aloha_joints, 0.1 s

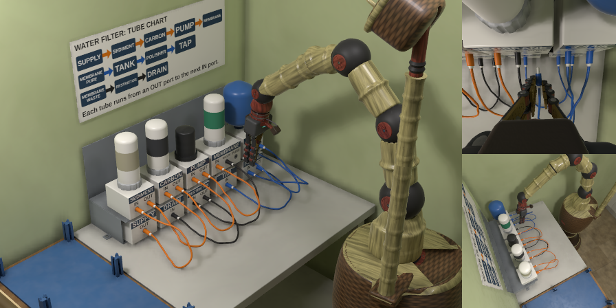R joints 13 13 28 88 2 42 -7, 642 -132 158, 16 -1 -99, -12 -99 -1, 12. Torso joints 225. Camera -545 1661 1418, 50 -70 -50, -81 -58 0
[0.225, 0.219, 0.485, 1.535, 0.037, 0.738, -0.128, 0.09, 0.225]

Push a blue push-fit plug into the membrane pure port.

[0.224, 0.250, 0.486, 1.508, 0.036, 0.719, -0.109, 0.00, 0.225]
